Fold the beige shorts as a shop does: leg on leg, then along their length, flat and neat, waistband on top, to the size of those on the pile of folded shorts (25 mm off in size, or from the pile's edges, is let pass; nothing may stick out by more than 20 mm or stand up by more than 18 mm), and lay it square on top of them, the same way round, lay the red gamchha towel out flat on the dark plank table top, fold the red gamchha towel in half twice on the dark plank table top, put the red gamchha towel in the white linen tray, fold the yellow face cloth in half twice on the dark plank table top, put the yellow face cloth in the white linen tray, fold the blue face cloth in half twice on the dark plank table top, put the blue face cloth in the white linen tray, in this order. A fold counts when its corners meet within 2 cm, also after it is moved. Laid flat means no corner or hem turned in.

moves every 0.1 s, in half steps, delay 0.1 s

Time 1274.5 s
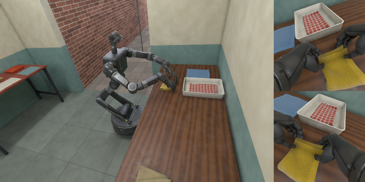C535 R560736583501591541594513470033t515523624i521570625m504571625r487571621l472573609e462700544 L568736606477591466406487531032t515477624i521430625m504430625r488429622l473427610e516690698

R502484499t500496500i500504500m500504500r500504500l500504500 L502486499t500504500i500496500m500496500r500496500l500496500
R500478500r500502500 L500478500t500502500i500498500m500498500r500498500l500498500
R498474501t500496500i500504500m500504500r500503500l500504500 L498472501t500505500i500496500m500496500r500496500l500496500
R496470499 L496470501t500502500i500498500m500498500r500498500l500498499
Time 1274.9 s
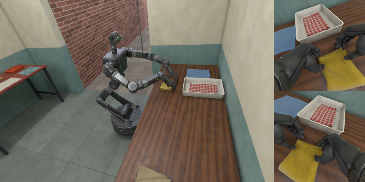C535 R561733583501591541594513470041t515519624i521575625m504575625r487575622l472577609e463699545 L569733605477591466406487531039t515480624i521426625m504426625r487425622l473423610e516689698

R494464500t500497500i500503500m500503500r500503500l500503500e503482491 L494466502t500504500i500497500m500496500r500497500l500497499
R492460503t500497500r500503500l500502500 L492462503t500502500m500498500e506480506
R491462503i500502500m500502500l500502500 L491462503t500503500i500497500m500497500r500497500l500497500e505480509
R491466503t500498500i500502500m500502500r500502500l500502500 L491466503e504484505
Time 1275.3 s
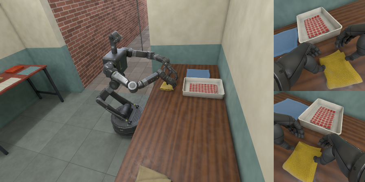C535 R560727583501591541594513470048t515515624i521578625m504579625r487579622l472581610e463696543 L568727606477591466406487530046t515484624i521422625m504422625r487422622l473420609e517686699

R490472501 L491470505t500502500i500498500m500498500r500498500l500498500e502488506
R491478499t500498500i500502500r500502500l500502500 L494476506t500502500i500498500r500498500
R489482493m500501500 L494482513m500499500l500499500
R487484485m500501500 L497484518t500502500m500499500l500499500
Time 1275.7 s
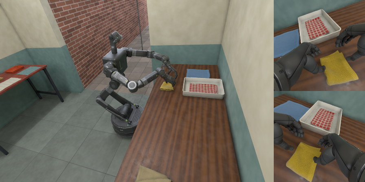C535 R559722583501591541594512470052t515513624i521580625m504580625r487581621l472583610e463694542 L567722607477591466406487530051t515486624i521420625m504420625r487419622l473417609e517683700

R484484478r500501500 L501486527i500499500r500499500
R482486472t500499500i500501500m500501500l501501500 L502488533m500499500l500499500
R480490466 L502490539
R480492465 L505492540
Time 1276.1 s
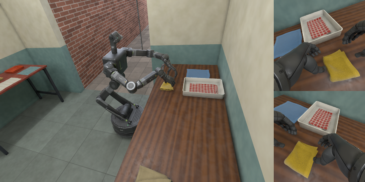C535 R556720578501591541594512470054t514513624i521581625m504581625r487582621l472584610e461693538 L568720612477591466406487530054t515488624i521419625m504419625r487418622l473416609e517682705

R481494468 L503494535
R486496475 L503496528
R492498488
R496498495 L500498506
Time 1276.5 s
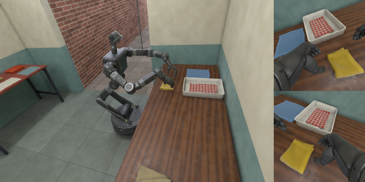C535 R553719572501591541594513470055t514512624i521582625m504582625r487582621l473585610e457693535 L569719618477591466406487530054t515488624i521419625m504419625r487418622l473416609e516682710

hold
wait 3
R496496501
hold
R496496501
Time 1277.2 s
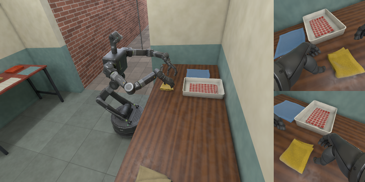C535 R553719572501591541594513470055t514512624i521582625m504582625r487582621l473585610e457693534 L569719619477591466406487530054t515488624i521419625m504419625r487418622l473416609e516682711

hold
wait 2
R497498503499500498500 L493496517498498494500
R496498508494502496500l500499500 L487496536497498491500
R494498515492504494500 L478498562495500485500
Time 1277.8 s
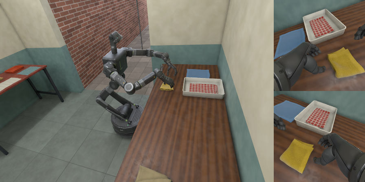C535 R553719572501591541594512470055t514512624i521582625m504582625r487582621l473585610e456693534 L569719619478591466405488530054t515488624i521419625m504419625r487418622l473416609e516682712

R492496520489504493500 L473498576496500480500t500499500i500501500m500501500r500501500l500501500e468502593
R492498520487504494500 L466500583495500478500
R494500519488506496500i500499500 L463500580495500478500
R494500521489508497500 L462500569495500478500
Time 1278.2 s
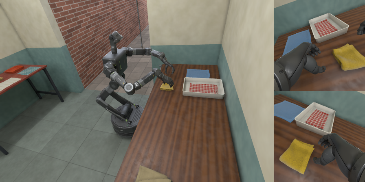C535 R552719575506594535594506466055t514512624i521582625m504582625r487582621l473584610e456694534 L564719633490592463405501530053t515487624i521419625m504419625r487419622l473417609e510683729

R494500521489510497500 L459500562494500477500l499501500
R494500521489510497500 L456500550492502477500
R494502521489512499500t501501500r500499500 L451502544492502477500r500501500l500501500
R496500520490512501500m500499500 L447502532492500477500t500499500i500501500m500501500
